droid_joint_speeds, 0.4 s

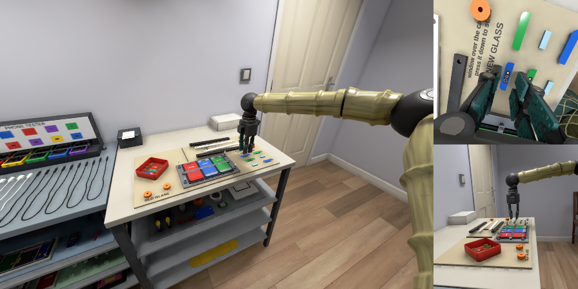R joints 120 35 60 88 -65 -80 -66, 823 -187 58, 0 0 -100, -93 -36 0, 24. Torso joints 401. Camera 141 -5 475, 87 -4 -50, -5 -100 0

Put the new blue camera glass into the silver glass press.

[-0.04, 0.01, -0.05, 0.03, -0.03, 0.08, 0.01, 0.78, 0.000]
